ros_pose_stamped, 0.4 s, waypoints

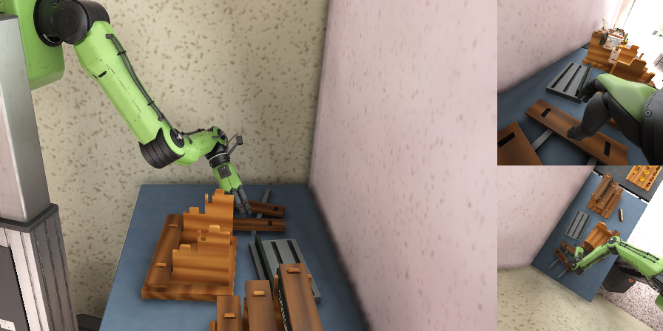R 264 -524 95, 12 -36 -92, -90 -43 5, 67, tips 15 6 125, 24 88 125, 6 88 125, -10 40 66. Base. Camera -872 -819 800, 87 22 -44, 26 -96 4
pose: {position: {x: 0.2638, y: -0.5244, z: 0.0952}, orientation: {x: 0.831, y: -0.521, z: 0.149, w: 0.123}}
gripper: {position: 0.0668}
thumb: {thumb_x: 0.0148, thumb_y: 0.0061, thumb_z: 0.1245}
index: {index_x: 0.0236, index_y: 0.0880, index_z: 0.1254}
middle: {middle_x: 0.0063, middle_y: 0.0877, middle_z: 0.1251}
ring: {ring_x: -0.0099, ring_y: 0.0398, ring_z: 0.0660}
base: {forward: 0.0000, left: 0.0000, turn_left: 0.000}

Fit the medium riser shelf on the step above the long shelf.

pose: {position: {x: 0.2716, y: -0.5183, z: 0.0495}, orientation: {x: 0.787, y: -0.589, z: 0.144, w: 0.113}}
thumb: {thumb_x: 0.0149, thumb_y: 0.0057, thumb_z: 0.1245}
index: {index_x: 0.0236, index_y: 0.0879, index_z: 0.1247}
middle: {middle_x: 0.0063, middle_y: 0.0879, middle_z: 0.1251}
ring: {ring_x: -0.0099, ring_y: 0.0397, ring_z: 0.0660}
base: {forward: 0.0001, left: 0.0000, turn_left: 0.000}
